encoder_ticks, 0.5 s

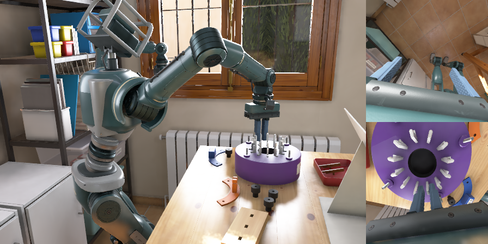R joints -25 132 12 103 -54 67 122, 423 -380 108, -2 0 -100, -98 22 2, 13. L joints -20 124 31 111 122 -85 35, 385 325 186, 0 0 -100, 0 -100 0, 110. Torso joints 389. Base. Camera -310 -1176 465, 46 85 -27, 88 -48 -3
1758,3554,2187,3214,1432,2815,3433,13,1823,3459,2399,3310,3438,1080,2441,110,389,0,0,2048

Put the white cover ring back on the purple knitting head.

1822,3548,2183,3204,1451,2883,3391,13,1823,3459,2399,3311,3438,1080,2441,110,389,0,0,2048
